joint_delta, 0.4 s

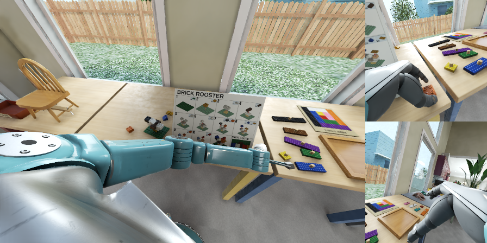R joints 31 13 13 128 -6 -78 41, 571 -393 313, 70 1 -71, 51 -70 50, 96, tips 15 -12 123, 21 106 124, 4 106 125. L joints 58 -7 -72 57 3 -56 109, 611 -112 32, 21 -49 -85, -92 -40 0, 25, tips 16 -19 124, 16 -75 126, 6 -44 74. Torso joints 251. Base. Head 36 46. Camera 156 48 584, 56 41 -72, 59 -81 0

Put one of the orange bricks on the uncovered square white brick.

R501500500500500499500500t500500500 L523499440472526524546491t499494500i499508500m500500500 B500500500
